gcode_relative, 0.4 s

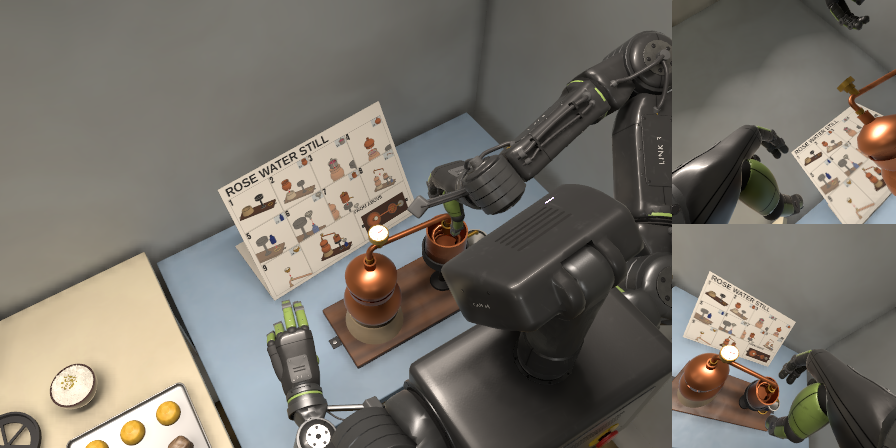R 345 -103 405, 1 -2 -100, 97 -23 1, 53, tips 15 13 125, 23 81 126, 6 81 125, -10 40 66, -21 39 59. L 369 196 260, 80 -20 -57, -54 18 -82, 59, tips 15 -10 125, 23 -84 125, 6 -84 125, -10 -40 66, -21 -39 59. Base. Camera -156 312 1274, 54 -23 -81, -49 -87 -9

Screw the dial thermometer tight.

M2
